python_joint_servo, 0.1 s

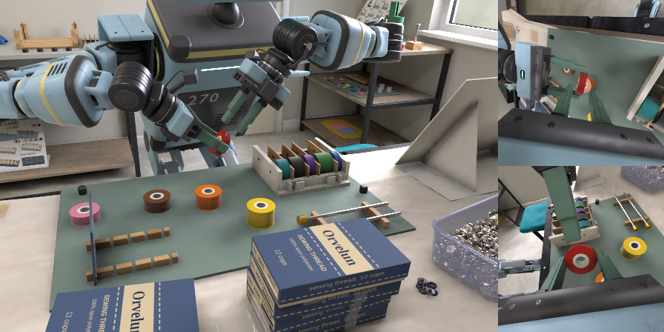R joints 108 72 -67 130 -66 51 -31, 435 -159 128, 13 78 -61, 99 -16 0, 55. L joints 135 15 -86 100 110 -58 75, 440 -121 166, -10 -60 -79, 12 78 -61, 31. Torso joints 265. Base. Camera 1150 -496 454, -78 45 -44, 49 87 2
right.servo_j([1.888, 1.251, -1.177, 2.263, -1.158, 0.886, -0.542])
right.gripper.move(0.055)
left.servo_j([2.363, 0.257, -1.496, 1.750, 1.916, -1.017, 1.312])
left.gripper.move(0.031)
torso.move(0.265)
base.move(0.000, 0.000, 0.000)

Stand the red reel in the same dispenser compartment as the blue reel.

right.servo_j([1.923, 1.255, -1.212, 2.264, -1.149, 0.877, -0.545])
right.gripper.move(0.049)
left.servo_j([2.372, 0.239, -1.530, 1.744, 1.917, -0.983, 1.313])
